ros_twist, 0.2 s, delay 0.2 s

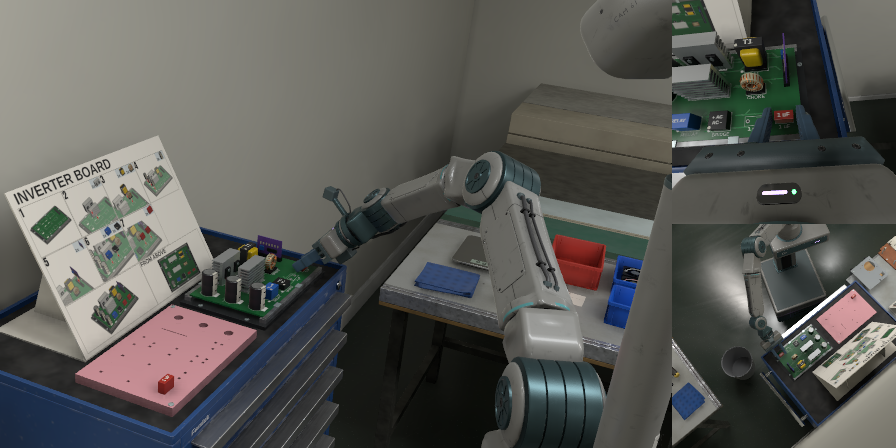R 757 -287 21, 67 24 -70, 34 -94 0, 34. Camera -254 813 723, 60 -71 -38, -73 -67 9

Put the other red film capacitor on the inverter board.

twist: {linear: {x: -0.024, y: 0.065, z: 0.139}, angular: {x: 0.00, y: 0.00, z: 0.00}}
gripper: {position: 0.034}
